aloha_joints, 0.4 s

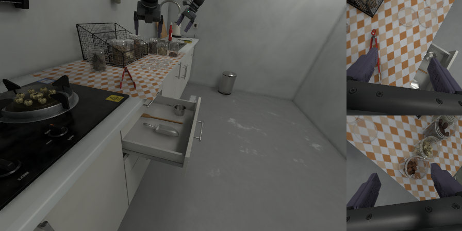R joints 3 114 -64 114 2 3 -134, 311 -567 512, 46 9 -88, 74 -58 33, 94. L joints 42 38 -67 121 -62 -37 -104, 366 15 501, 21 -48 -85, -93 -36 -3, 94. Torso joints 610. Base. Camera 63 802 584, 14 -83 -54, -97 -23 10
[0.725, 0.662, -1.167, 2.115, -1.089, -0.640, -1.814, 1.00, 0.052, 1.990, -1.122, 1.986, 0.029, 0.052, -2.338, 1.00, 0.610, 0.000, 0.000, 0.000]

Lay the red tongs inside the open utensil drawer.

[0.632, 0.800, -1.126, 2.040, -0.868, -0.527, -2.039, 1.00, 0.052, 1.990, -1.122, 1.985, 0.028, 0.053, -2.338, 1.00, 0.610, 0.000, 0.000, 0.000]
